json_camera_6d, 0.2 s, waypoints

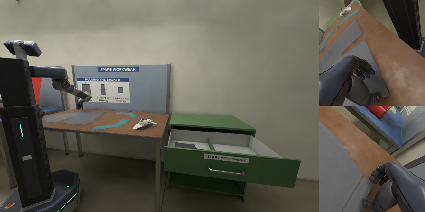R -1106 41 1661, -1 98 18, -98 -4 18, 45, tips 15 17 124, 21 77 125, 4 76 125, -12 78 122, -28 79 110. L -1302 120 1254, -2 98 18, -98 -5 17, 44, tips 15 -17 124, 21 -76 125, 4 -76 125, -12 -77 122, -28 -79 109. Base. Camera 1199, 1 -98 -18
{"right": {"position": [-1.106, 0.041, 1.661], "rotation": [-0.182, 0.174, -0.968, -0.983, -0.043, 0.178], "gripper": 0.045, "thumb": [0.015, 0.017, 0.124], "index": [0.021, 0.077, 0.125], "middle": [0.004, 0.076, 0.125], "ring": [-0.012, 0.078, 0.122], "little": [-0.028, 0.079, 0.110]}, "left": {"position": [-1.302, 0.120, 1.254], "rotation": [-0.179, 0.171, -0.969, -0.984, -0.049, 0.173], "gripper": 0.044, "thumb": [0.015, -0.017, 0.124], "index": [0.021, -0.076, 0.125], "middle": [0.004, -0.076, 0.125], "ring": [-0.012, -0.077, 0.122], "little": [-0.028, -0.079, 0.109]}, "base": [0.000, 0.000, 0.000]}

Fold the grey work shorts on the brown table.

{"right": {"position": [-1.106, 0.045, 1.662], "rotation": [-0.183, 0.173, -0.968, -0.983, -0.043, 0.178], "gripper": 0.044, "thumb": [0.015, 0.017, 0.124], "index": [0.021, 0.076, 0.125], "middle": [0.004, 0.076, 0.125], "ring": [-0.012, 0.078, 0.122], "little": [-0.028, 0.080, 0.110]}, "left": {"position": [-1.302, 0.124, 1.255], "rotation": [-0.177, 0.180, -0.968, -0.984, -0.053, 0.170], "gripper": 0.045, "thumb": [0.015, -0.017, 0.124], "index": [0.021, -0.077, 0.125], "middle": [0.004, -0.076, 0.125], "ring": [-0.012, -0.077, 0.122], "little": [-0.027, -0.080, 0.109]}, "base": [0.000, 0.000, 0.000]}
